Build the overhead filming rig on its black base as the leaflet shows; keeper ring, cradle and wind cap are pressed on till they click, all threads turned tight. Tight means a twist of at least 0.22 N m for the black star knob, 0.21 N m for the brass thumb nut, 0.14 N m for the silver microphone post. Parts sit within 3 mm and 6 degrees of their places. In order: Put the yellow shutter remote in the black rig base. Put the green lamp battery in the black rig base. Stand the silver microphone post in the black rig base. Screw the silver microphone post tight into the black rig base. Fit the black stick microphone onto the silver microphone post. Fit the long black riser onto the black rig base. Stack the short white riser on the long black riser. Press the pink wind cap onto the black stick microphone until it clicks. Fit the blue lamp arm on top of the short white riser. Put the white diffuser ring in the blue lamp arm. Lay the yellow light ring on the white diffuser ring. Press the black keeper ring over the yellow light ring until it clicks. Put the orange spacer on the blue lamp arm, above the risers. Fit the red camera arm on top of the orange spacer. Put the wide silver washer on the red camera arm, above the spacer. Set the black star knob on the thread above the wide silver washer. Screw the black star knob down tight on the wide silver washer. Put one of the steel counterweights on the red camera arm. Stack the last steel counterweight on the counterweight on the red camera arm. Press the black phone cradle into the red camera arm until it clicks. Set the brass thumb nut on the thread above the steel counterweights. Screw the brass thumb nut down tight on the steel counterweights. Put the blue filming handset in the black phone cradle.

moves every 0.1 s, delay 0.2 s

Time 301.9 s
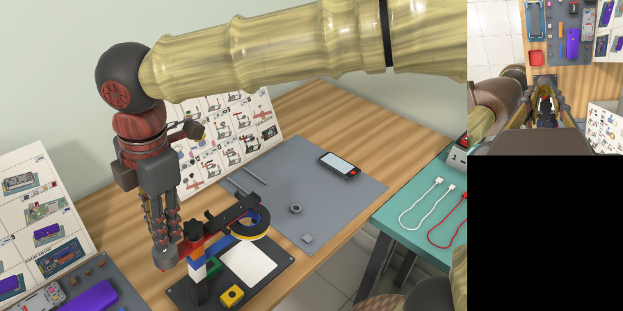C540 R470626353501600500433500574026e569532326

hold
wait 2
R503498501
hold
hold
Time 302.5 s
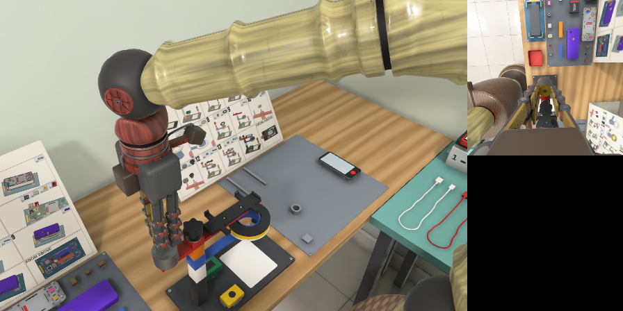C540 R470628353500600500433500574026e569533326

hold
hold
hold
hold
hold
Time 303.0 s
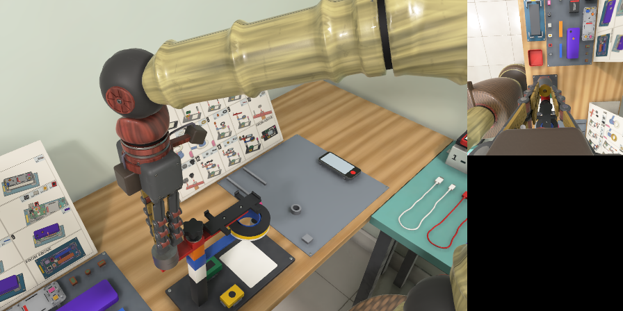C540 R471628354500600500433500574026e569533326

R502503500
R502507500
R502509500
R501507500
R501504500
hold
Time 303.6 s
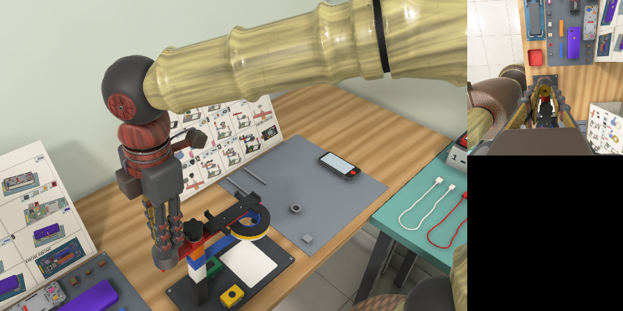C540 R471631354500600500433500574026e568533326

hold
R501501500500521500500
R501501500500543500500
R501501500500556500500
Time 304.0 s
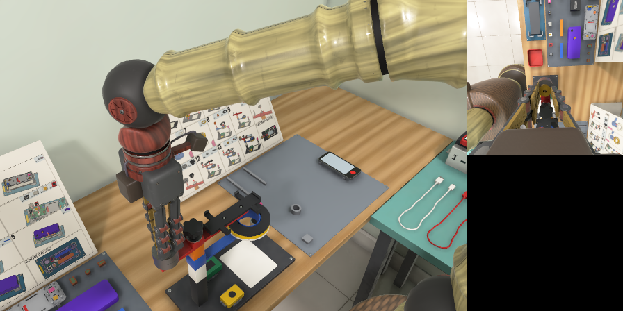C540 R471632353500600500433500574026e568533327

R501501501500557500500
R501501501500557500500
R501501501500557500500
R501501501500557501500
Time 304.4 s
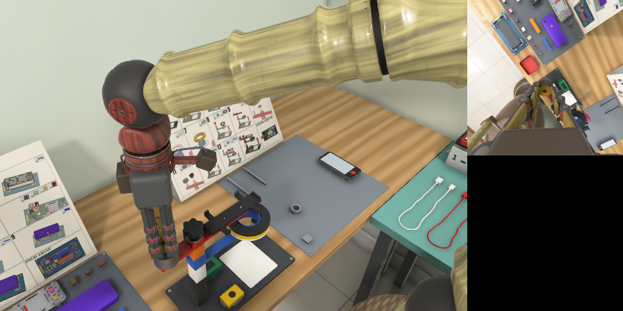C540 R471632353500600500492500600026e568533327

R501501502500557501500
R501501502500557500500
R501501502500557500500
R501501502500558500500
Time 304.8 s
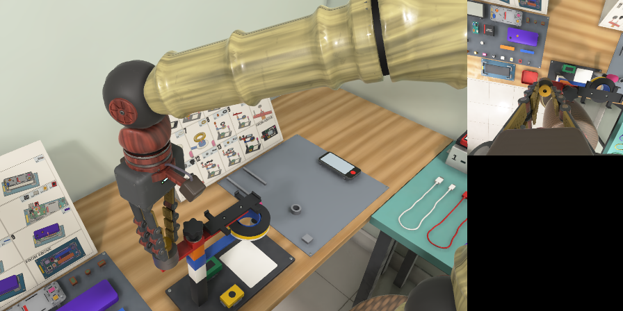C540 R471632353500600500564500576026e568533327

R501501502501558500500
R501501503501557500500
R502501503501557500500
R502501503501557500500
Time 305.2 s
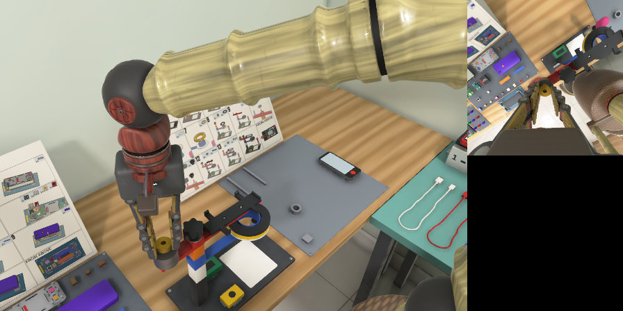C540 R471632353500600499600500508026e568533327

R502501503501557500500
R502501503501557500500
R503501503501557500500
R503501503501557500500
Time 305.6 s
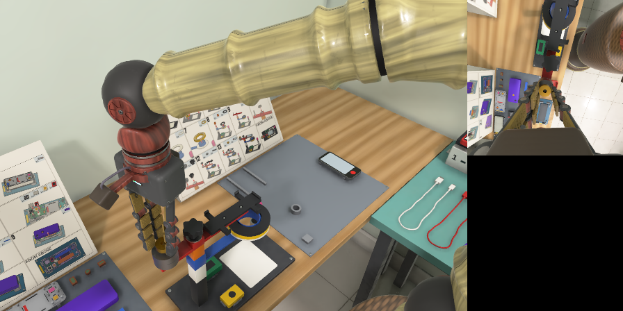C540 R470632353500600499577500436026e568533327

R503501502501554499500
R503501502501536499500
hold
hold
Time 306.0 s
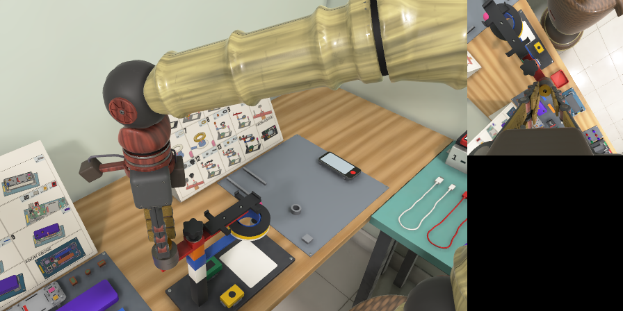C540 R470632353499600499511500401026e568533327

hold
R502498500500500500500
hold
hold
hold
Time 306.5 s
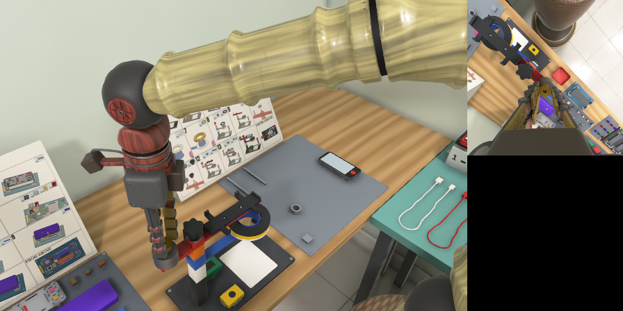C540 R470632353500600500498500400026e568533327

R502498499
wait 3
R502498500500500500510
R502498500500500500509
hold
hold
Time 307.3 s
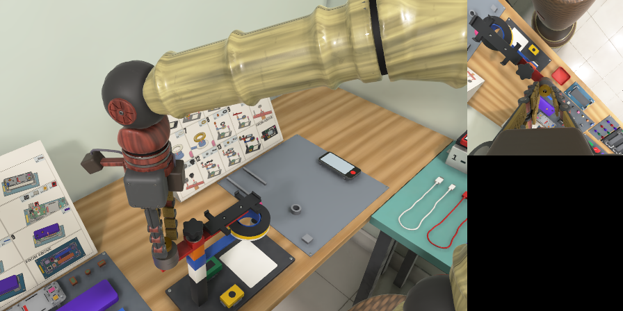C540 R470632353500600500498500400026e568533326

hold
hold
R501499500500495500500
R502500501500475500500
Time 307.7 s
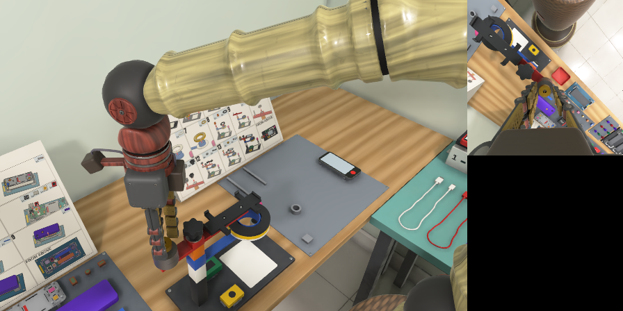C540 R470632353500600500498500400035e568533326

R503501502501455500500
R503501502501443500500
R502499500500441500500
R501498500500440500500
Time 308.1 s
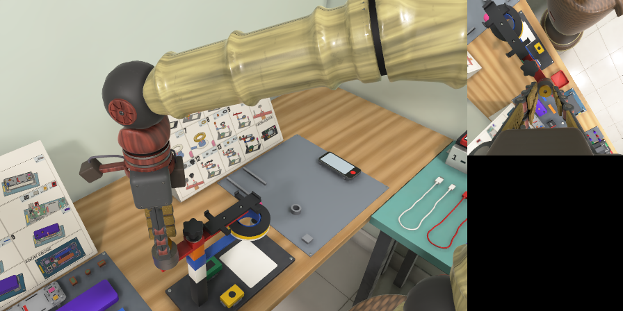C540 R471632353500600500529500404035e568533326

R501498500500440500500
R502498500500440500500
R502498500500440500500
R502498500500440500500
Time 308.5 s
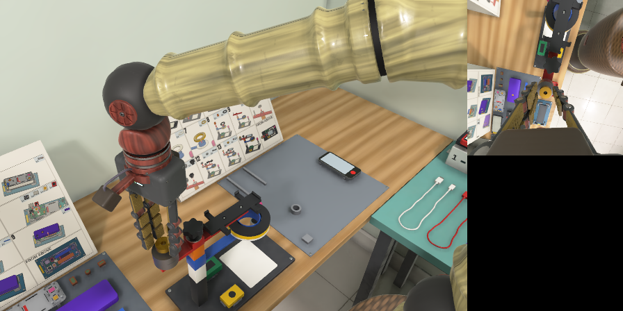C540 R471633354500600500590500456035e568533327

R501499500500441500500
R501499500500441500500
R501499500500440500500
R502498500500440501500
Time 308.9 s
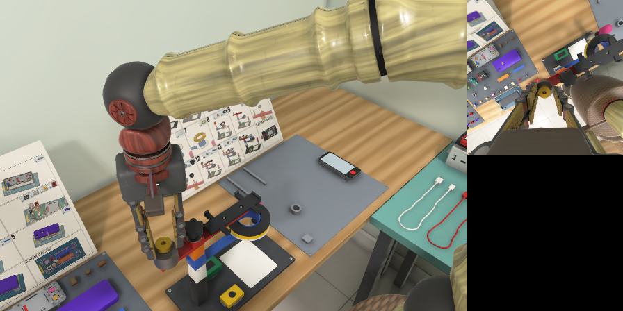C540 R471632354500600500593500536035e568533327

R502498500500440501500
R502498500500441500500
R501499500501441500500
R501499500501440500500
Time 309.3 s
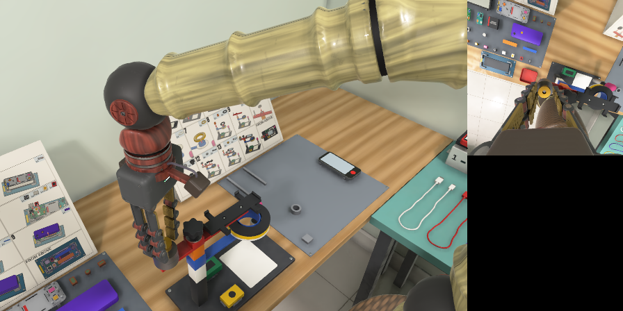C540 R471633354500600500546500589035e568533326

R502498500500440500500
R502498500500440500500
R501498500500441500500
R501499499500441500500
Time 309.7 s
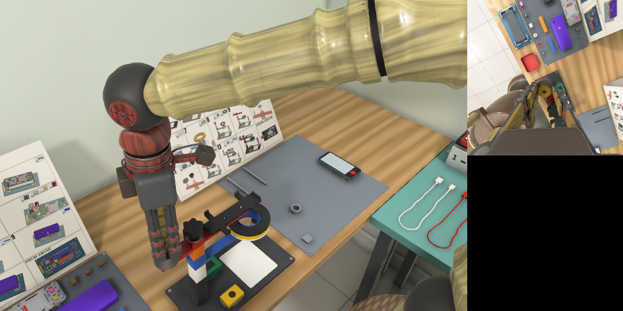C540 R471633354500600500456500590035e568533326

R501498499500440500500
R502498500500440501500
R502498500500440501500
R502498500500441501500
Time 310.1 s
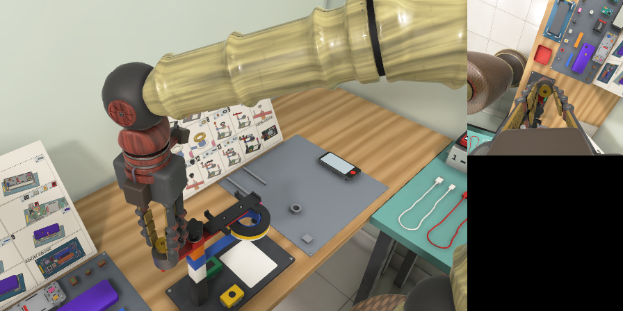C540 R471633353501600500404501529035e568533327

R501499500501441500500
R501499500501440500500
R501499500500445500500
R502498500500466500500
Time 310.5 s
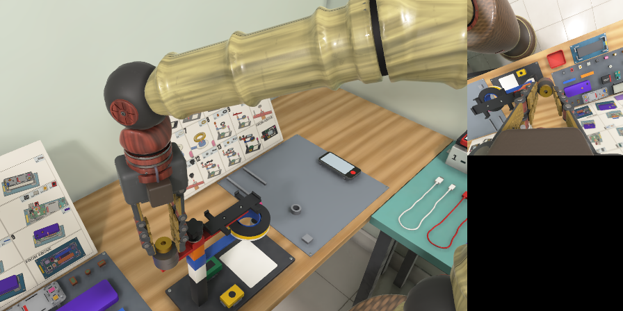C540 R471633354500600500414500450035e568533326

R502498500500487500500
hold
hold
R501498500500500500483
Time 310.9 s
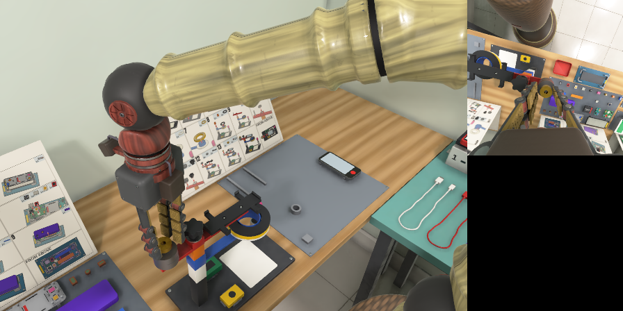C540 R471633354500600500450501414035e568533326

hold
hold
hold
hold
hold
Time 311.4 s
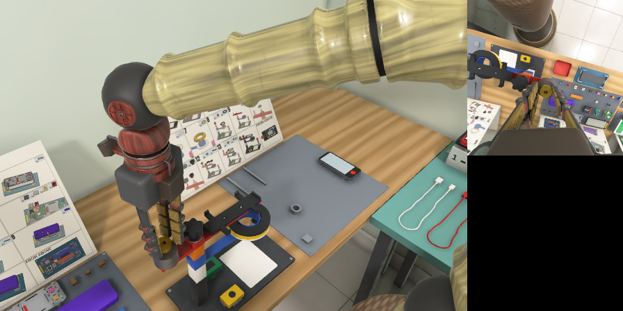C540 R471633354501600500450501413032e568533327

hold
hold
hold
R503498502500514500490
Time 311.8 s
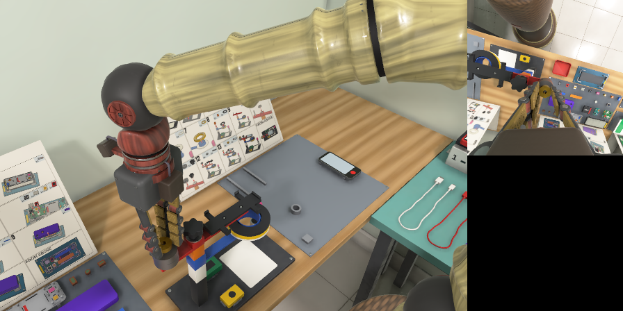C540 R470633353500600500450500413026e568533327

R503498502500537500500
R503498502500554500500
R503498502500560500500
R503498501500560500500
